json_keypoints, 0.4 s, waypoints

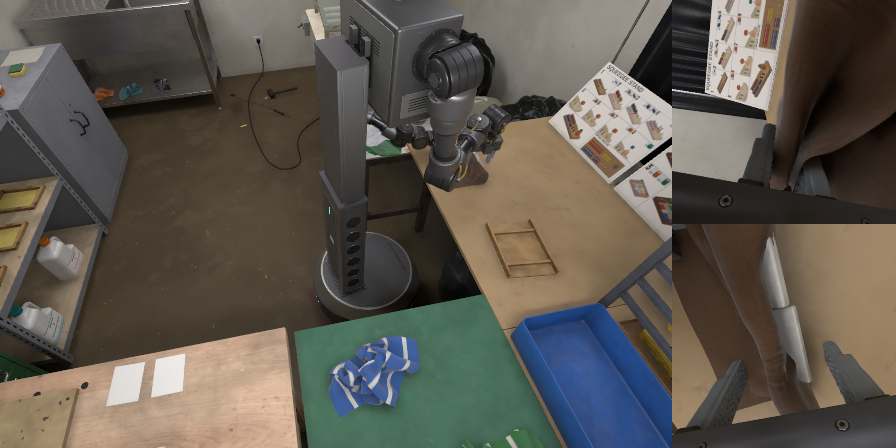R 424 -86 901, 2 8 -100, 96 -29 -1, 75. L 465 50 890, 94 -29 -17, -16 6 -99, 18. Base. Camera -466 -911 1864, 21 60 -77, 93 -37 -4
{"right": {"points": [421.9, -95.6, 1020.3, 378.4, -71.8, 901.1, 469.0, -99.6, 900.2]}, "left": {"points": [351.6, 84.3, 909.9, 461.7, 51.1, 870.7, 467.9, 49.0, 908.4]}, "base": [0.0, 0.0, 0.000]}

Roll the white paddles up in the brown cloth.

{"right": {"points": [421.4, -95.6, 1004.3, 378.9, -72.0, 884.9, 468.6, -99.5, 884.4]}, "left": {"points": [350.4, 84.7, 910.8, 460.9, 51.3, 874.0, 466.3, 49.4, 907.0]}, "base": [0.2, 0.0, 0.000]}
